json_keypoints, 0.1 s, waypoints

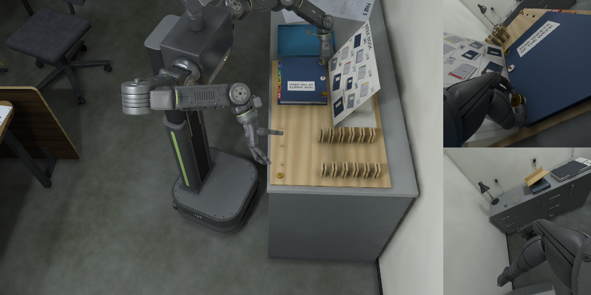R 497 -343 516, 82 20 -53, -5 -91 -41, 81, tips 13 -10 103, 18 89 104, 3 90 105, -11 90 102, -24 88 86. L 409 532 45, 1 2 -100, -50 86 2, 11, tips 15 -23 90, 14 -55 91, 5 -38 53, -8 -35 48, -18 -34 43. Base. Camera 765 -1049 1624, -31 48 -82, 89 44 -8
{"right": {"points": [398.4, -366.6, 579.6, 499.6, -297.0, 536.7, 495.1, -388.6, 495.3], "thumb": [12.5, -10.4, 103.3], "index": [17.8, 89.0, 104.3], "middle": [3.3, 89.6, 105.3], "ring": [-10.6, 89.9, 102.2], "little": [-23.6, 87.9, 85.7]}, "left": {"points": [408.0, 529.6, 164.8, 401.3, 546.1, 45.1, 417.1, 518.9, 44.6], "thumb": [15.5, -22.6, 90.2], "index": [14.5, -55.4, 91.3], "middle": [5.4, -37.9, 52.7], "ring": [-8.2, -34.8, 47.6], "little": [-18.1, -34.1, 43.4]}, "base": [0.0, 0.0, 0.000]}

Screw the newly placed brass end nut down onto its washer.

{"right": {"points": [397.1, -366.7, 579.7, 498.4, -297.1, 537.1, 493.9, -388.6, 495.6]}, "left": {"points": [408.7, 528.0, 164.9, 404.9, 539.9, 45.1, 414.7, 522.5, 44.8], "thumb": [15.4, -30.8, 86.8], "index": [16.0, -47.6, 88.1], "middle": [5.4, -37.4, 53.3], "ring": [-8.2, -34.9, 47.3], "little": [-17.8, -34.2, 43.5]}, "base": [-0.4, 0.5, 0.001]}
